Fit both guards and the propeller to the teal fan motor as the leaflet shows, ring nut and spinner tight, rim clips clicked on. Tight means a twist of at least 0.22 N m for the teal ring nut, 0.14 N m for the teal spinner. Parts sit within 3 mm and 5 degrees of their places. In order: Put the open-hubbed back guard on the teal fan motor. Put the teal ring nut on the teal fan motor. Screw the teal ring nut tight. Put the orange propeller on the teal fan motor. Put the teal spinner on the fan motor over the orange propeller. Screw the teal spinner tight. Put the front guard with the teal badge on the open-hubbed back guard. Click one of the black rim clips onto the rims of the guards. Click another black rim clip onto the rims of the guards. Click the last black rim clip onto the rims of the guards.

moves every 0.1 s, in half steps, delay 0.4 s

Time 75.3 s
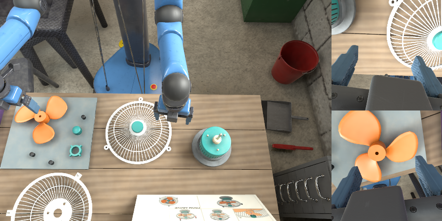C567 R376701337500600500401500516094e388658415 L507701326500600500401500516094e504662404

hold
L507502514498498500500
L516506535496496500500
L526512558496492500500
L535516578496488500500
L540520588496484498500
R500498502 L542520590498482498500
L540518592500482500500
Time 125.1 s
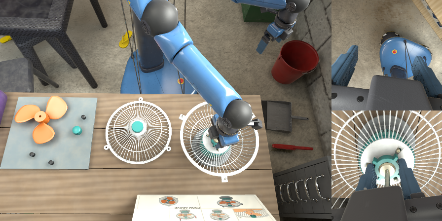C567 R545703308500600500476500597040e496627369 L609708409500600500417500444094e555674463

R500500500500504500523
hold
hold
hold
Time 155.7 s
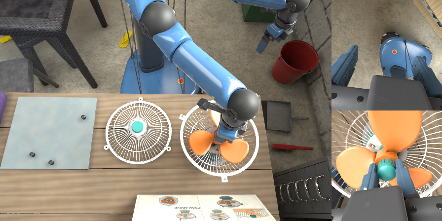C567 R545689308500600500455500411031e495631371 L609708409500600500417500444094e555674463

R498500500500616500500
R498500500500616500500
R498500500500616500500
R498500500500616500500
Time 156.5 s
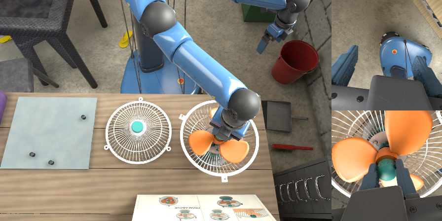C567 R545689308500600500423500564031e495631371 L609708409500600500417500444094e555674463

R496500500500616500500
R496500500500608500500
R496500500500568500500
hold
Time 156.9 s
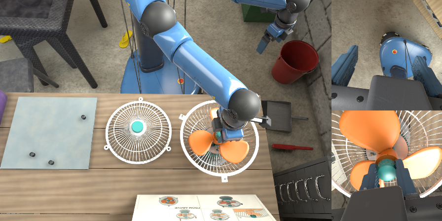C567 R545689308500600500502500600031e495630371 L609708409500600500417500444094e555674463

hold
hold
R496500502500500500515
R496500502500500500511
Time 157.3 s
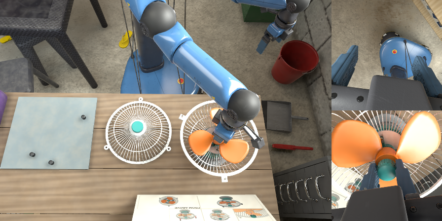C567 R545689308500600500561500579031e495630371 L609708409500600500417500444094e555674463

hold
R498498500
hold
hold
R502500500498472500500
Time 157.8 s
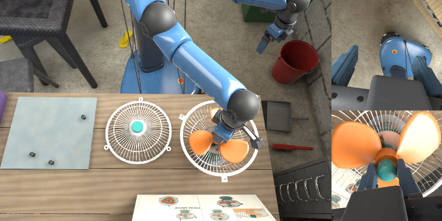C567 R544689308500600501562499579043e495631371 L609708409500600500417500444094e555674463

R500500500498424500500
R500500502500394500500
R500498502500386500500
R500498500500384500500
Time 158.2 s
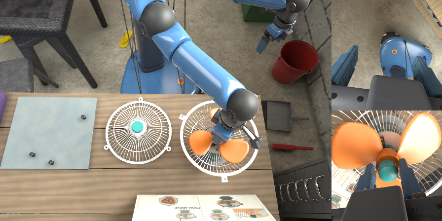C567 R544689308500600500554500584042e495631371 L609708409500600500417500444094e555674463

R498500500500384502500
R500500500500384500500
R500500502500384500500
R500498500500384500500
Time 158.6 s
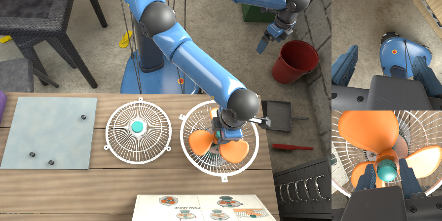C567 R545689308500600500472500596042e495631371 L609708409500600500417500444094e555674463

R500498500500384500500
R498498500500384500500
R498500502500384500500
R500500502500384500500
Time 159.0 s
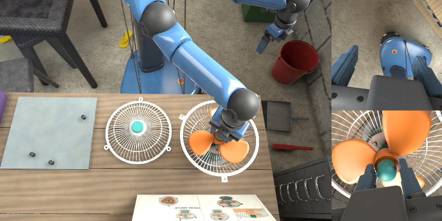C567 R545689308500600500408500538042e495631371 L609708409500600500417500444094e555674463

R500500500500384500500
R500498500500384500500
R500498500500384500500
R500500500500382500500
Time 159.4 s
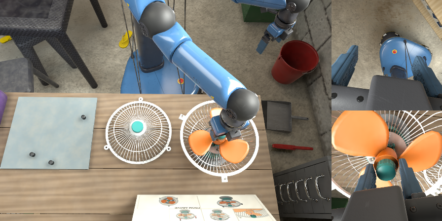C567 R544689308500600500408500462042e495631371 L609708409500600500417500444094e555674463

R500500500500382500500
R500498502500384500500
R500498502498384500500
R500500500498384500500
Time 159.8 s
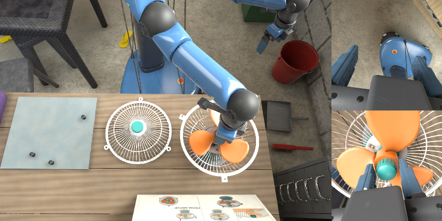C567 R545689308500600500472500404042e495631371 L609708409500600500417500444094e555674463

R498500500500384500500
R498498500500410500460
R500500500500458500460
R500500502500490500460
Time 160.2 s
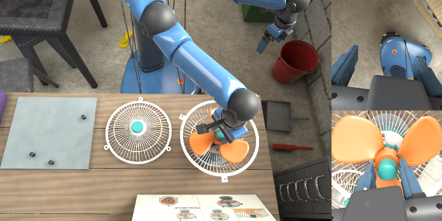C567 R545689308500600500558500419042e495631371 L609708409500600500417500444094e555674463

hold
R498498502500502500467
R498498502
R498498502500528500500
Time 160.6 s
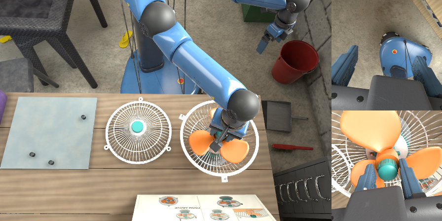C567 R544689308500600500591500459038e495630371 L609708409500600500417500444094e555674463

R498498502500574500500
R498500502500606500500
R498500502500616500500
R498500502500616500500
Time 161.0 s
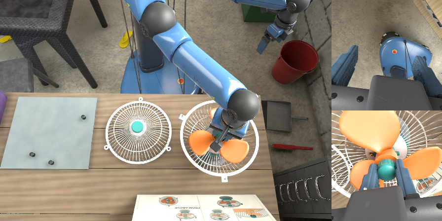C567 R545689308500600500590500456031e495631371 L609708409500600500417500444094e555674463

R498500502500616500500
R498500502502616500500
R498500500500616500500
R498500500500616500500
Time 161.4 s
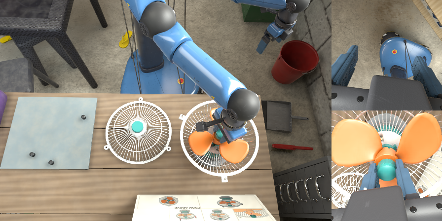C567 R545689308500600500520500402031e495631371 L609708409500600500417500444094e555674463

R498500500500616500500
R498500500500616500500
R498500500500616500500
R498500500500616500500
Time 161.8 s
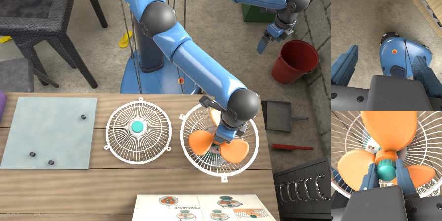C567 R545689308500600500445500416031e495631371 L609708409500600500417500444094e555674463

R498500500500618500500
R498500500500618500500
R498500500500616500500
R498500500500616500500
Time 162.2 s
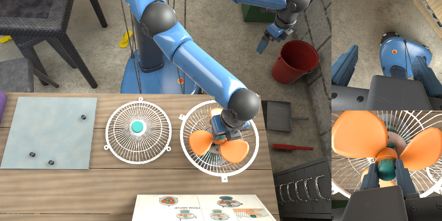C567 R545689308500600500400500502031e495631371 L609708409500600500417500444094e555674463

R498500500500616500500
R496500500500616500500
R496500500500616500500
R496500500500618500500
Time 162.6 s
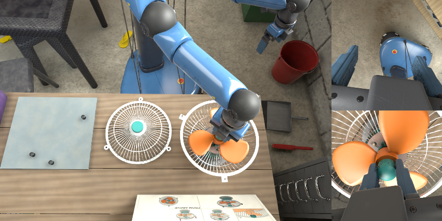C567 R545689308500600500431500572031e495630371 L609708409500600500417500444094e555674463

R496500500500618500500
R496500500500590500500
R496500502500542500500
hold
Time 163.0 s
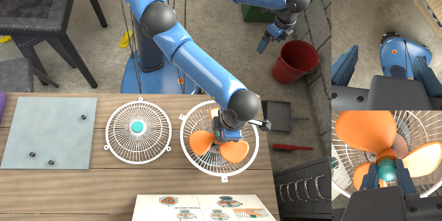C567 R545689308500600500525500597031e495630371 L609708409500600500417500444094e555674463

hold
hold
R496498502500498500514
R496498502500498500511
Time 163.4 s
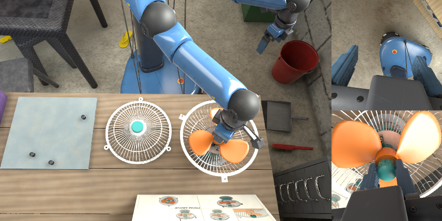C567 R545689308500600500561500579031e495631371 L609708409500600500417500444094e555674463

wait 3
R500498500500500500500
R502500500500474500500
R502500500500424500500
R500500500500394500500
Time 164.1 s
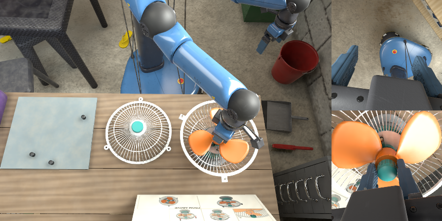C567 R545689308500600500561500579042e495631371 L609708409500600500417500444094e555674463

R500498500500386500500
R498498502500384500500
R498500502500384500500
R500500500500384500500
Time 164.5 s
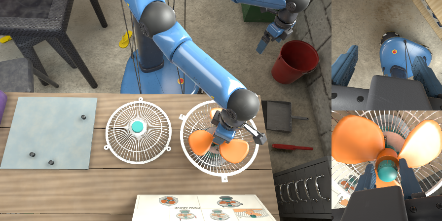C567 R545689308500600500528500596042e495631371 L609708409500600500417500444094e555674463

R500500500500384500500
R500500500500382500500
R500500500500382500500
R500498500500384500500
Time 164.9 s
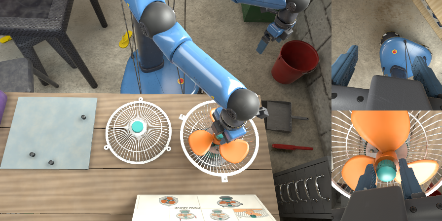C567 R544689308500600500442500582042e495631371 L609708409500600500417500444094e555674463

R500498502500384500500
R500498502500384500500
R498500500500384500500
R498500500500384500500
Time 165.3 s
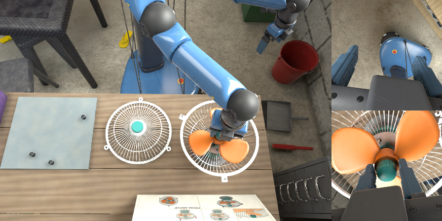C567 R545689308500600500401500516042e495631371 L609708409500600500417500444094e555674463

R500498500500384500500
R500498500500384500500
R500500502498384500500
R500500502498384500500
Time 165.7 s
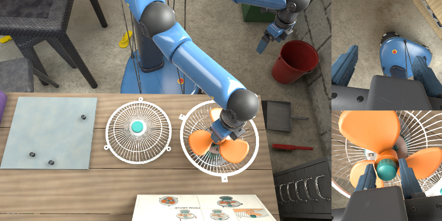C567 R545689308501600500425500433042e495631371 L609708409500600500417500444094e555674463

R500500500500382500500
R500498500500384500500
R500498500500384500500
R500500500500410500460
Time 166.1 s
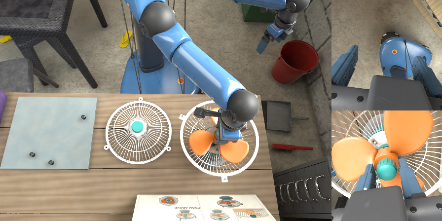C567 R545689308500600500517500401042e495631371 L609708409500600500417500444094e555674463

R500500500500458500460
R500498500498490500460
R500498500498500500463
R498498502
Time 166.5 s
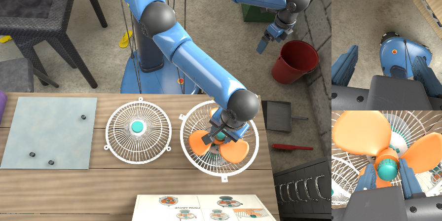C567 R545689308500600501586500449042e495630371 L609708409500600500417500444094e555674463

hold
R498498502500528500500
R498498502500576500500
R498498502500606500500
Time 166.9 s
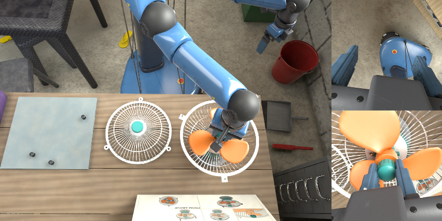C567 R545689308500600500591500459030e495631371 L609708409500600500417500444094e555674463

R498498502500614500500
R498498502500616500500
R498498502500616500500
R498498502500616500500
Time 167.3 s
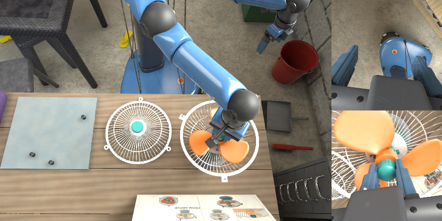C567 R545689308500600500569500427030e495631371 L609708409500600500417500444094e555674463

R498498500500616500500
R498498500500616500500
R498498500500618500500
R498498500500616500500
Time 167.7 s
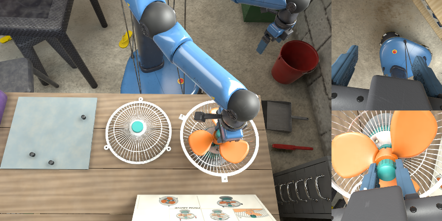C567 R545689308500600500487500401030e495631371 L609708409500600500417500444094e555674463

R498498500500616500500
R498498500500616500500
R498498500500616500500
R498498500500616500500
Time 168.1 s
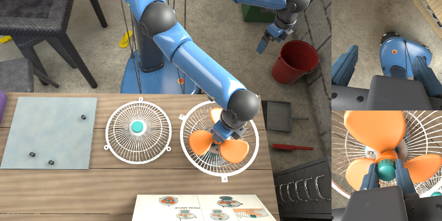C567 R545690308500600500420500440030e495631371 L609708409500600500417500444094e555674463

R498498500500618500500
R498498500500618500500
R496498500500616500500
R496498500500616502500
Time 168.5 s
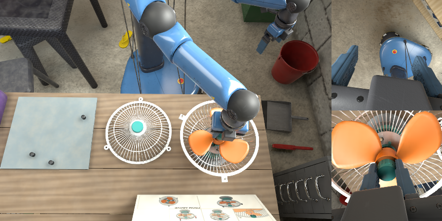C567 R545690308500600500403500524030e495631371 L609708409500600500417500444094e555674463

R496498500500616502500
R496498500500616500500
R496498500500618500500
R496498500500590500500
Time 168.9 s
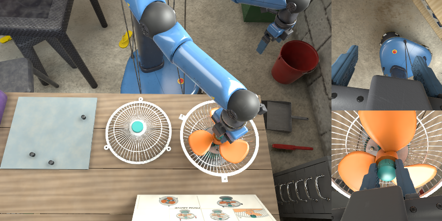C567 R545690308500600500458500591030e495631371 L609708409500600500417500444094e555674463

R496498502500542500500
hold
hold
R496498502500498500515
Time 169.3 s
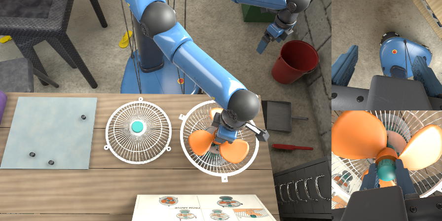C567 R545690308500600500553500585030e495631371 L609708409500600500417500444094e555674463

R496498502500498500512
hold
hold
hold
R500498500500500500500
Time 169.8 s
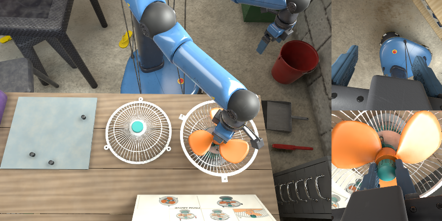C567 R545690308500600500561500579030e495631371 L609708409500600500417500444094e555674463

R500500500500492500500
R500500500500450500500
R500500500500406500500
R500498502500386500500
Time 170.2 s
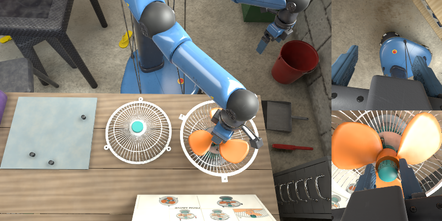C567 R544689308500600500561500579042e495631371 L609708409500600500417500444094e555674463

R500498502500384500500
R500500500500384500500
R500500500500384500500
R500500500500384500500
